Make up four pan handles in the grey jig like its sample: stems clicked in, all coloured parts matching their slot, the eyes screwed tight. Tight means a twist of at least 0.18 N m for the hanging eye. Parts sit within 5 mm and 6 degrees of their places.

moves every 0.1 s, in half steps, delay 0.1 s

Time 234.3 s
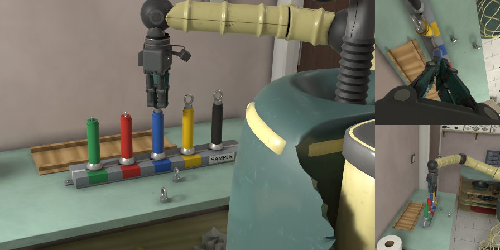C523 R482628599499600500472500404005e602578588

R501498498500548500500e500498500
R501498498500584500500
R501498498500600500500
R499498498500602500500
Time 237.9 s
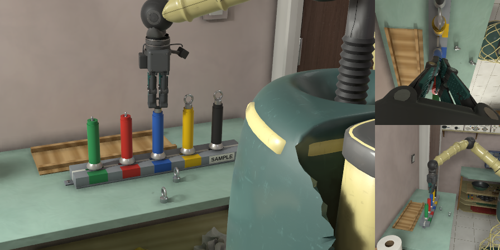C523 R482628599499600501515501401015e593534570

hold
R500500500500490500500
R500500500500452500500
R500500500500416500500
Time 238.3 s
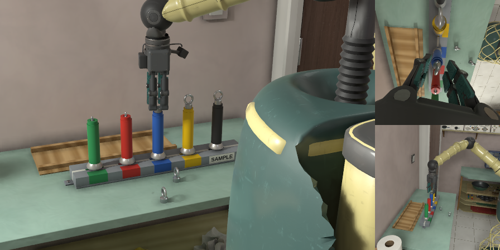C523 R481628599499600501531501405038e594536571

R500500500500402500500
R500500500500400500500
R500500500500400500500
R500500500500398500500
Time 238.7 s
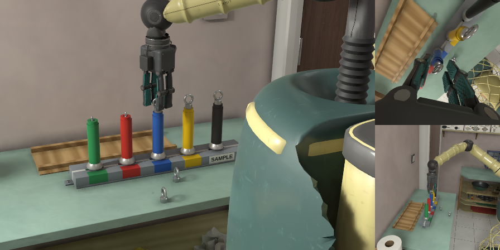C523 R482628599499600500583501444038e598544576

R500500500500398500500
R500500500500400500500
R499500498500400500500
R499500498500400500500
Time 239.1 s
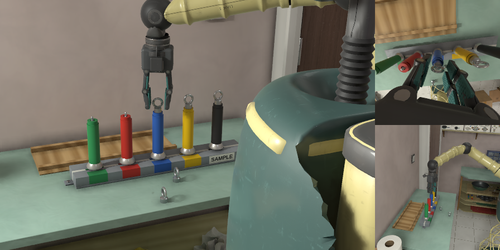C523 R481628599499600500596501527038e600551580

R500502500500400500500e508534515
R502500501500398500500
R500500500500398500500
R498500499500410500500
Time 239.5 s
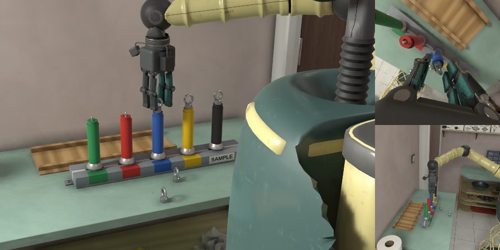C523 R482628599499600500558500581038e601558582

R498500499500446500500
hold
hold
R501500498500500500462
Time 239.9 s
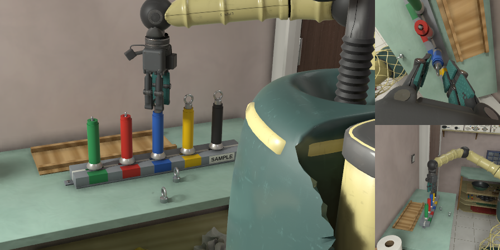C523 R482628599499600500528500596038e601560583

hold
hold
hold
hold
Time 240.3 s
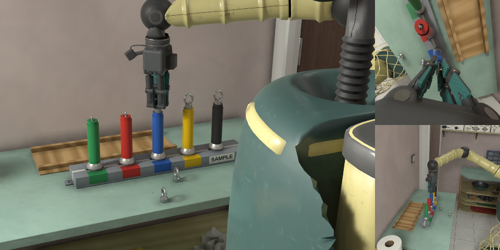C523 R482628599499600500528500596005e601560583

hold
hold
R499500498500526500500
R499500498500568500500e497486495
R499500498500596500500
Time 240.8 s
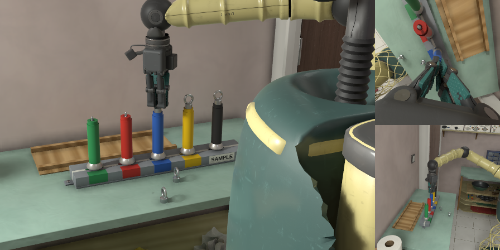C523 R482628599499600500550500587005e601558583

R499500498500604500500
R499500498500606500500
R499500498500606500500
R499500498500606500500e492470485
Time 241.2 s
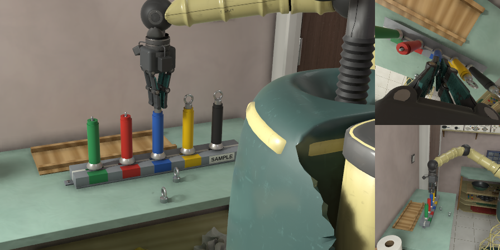C523 R482628599499600500594501534005e600551580

R499500498500606500500
R499500498500606500500
R499500498500606500500
R501500498500596500500
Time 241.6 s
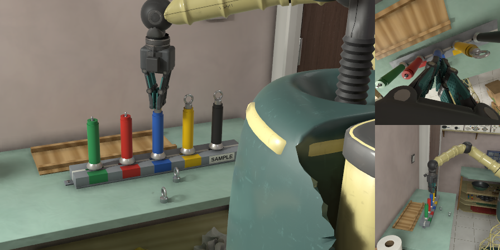C523 R482629599499600501589501455005e597543576

R501500498500574500500
R499500498500560500500
R499500498498556499500e492484490
R499500498500544500500
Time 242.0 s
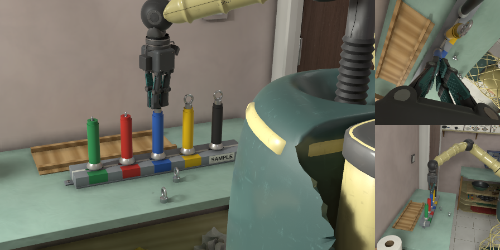C523 R482629599499600501553501415005e595538572

R501500498500522500500
hold
hold
R499500498500502500536
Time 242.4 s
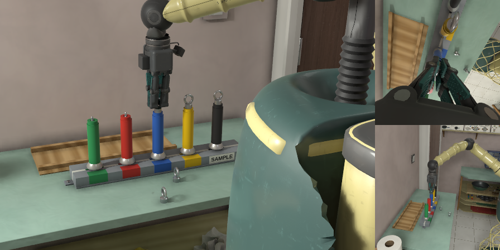C523 R482629599499600501541501409005e595537572

hold
hold
hold
hold
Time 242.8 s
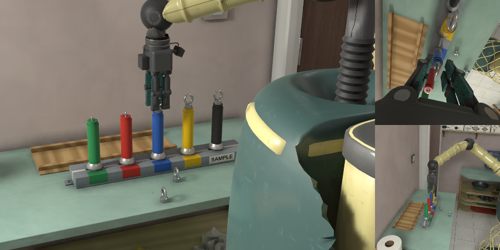C523 R482629599499600501540501408042e595537572

hold
R500482500500492500500
R500454500500478500500
R503444497500454500500
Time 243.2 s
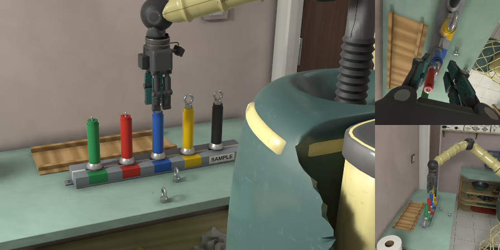C523 R482626599499600501544501410042e596536571

R507454491500422500500
R509474488500400500500
R514494481501394498500
R518506474501396498500e531538523
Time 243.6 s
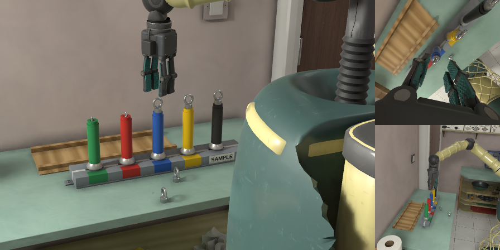C523 R484618596499600501592501462042e601540574

R521510468500396500500
R525518468498394499500
R524520467498394499500
R521524468500394500500
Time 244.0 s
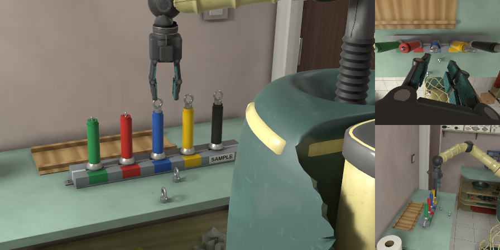C523 R488621590499600500595501530042e609548578

R520528472500394500500
R517532476500394500500e518546519
R514534479499394498500e515550521
R511536482499394498500
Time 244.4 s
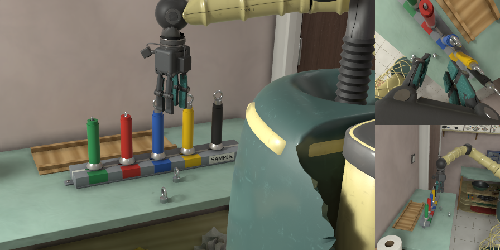C523 R492627584499600501544500590042e613558582

R508538486500394500500
R508542488500396500500
R507542491500396500500
R506544493500394500500e505548514
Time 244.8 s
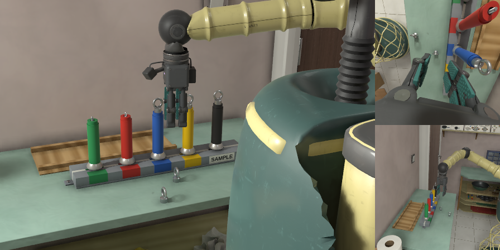C523 R494637581499600501456499590042e615567585

R504546495498394499500e503550513
R501546496498396499500e503544511
R501546498500398500500e499542510
R501546496500398500500e502540509
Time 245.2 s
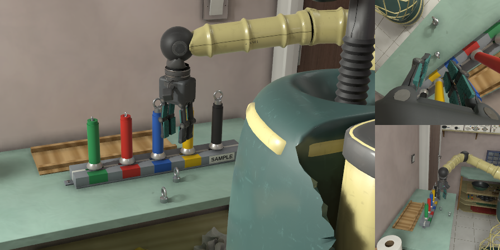C523 R495646580499600500408499540042e615577588

R501548498500400500500e498540508
R500548500500410500500e500536506
R500550500500432500500e498534506
R501540498502460501500
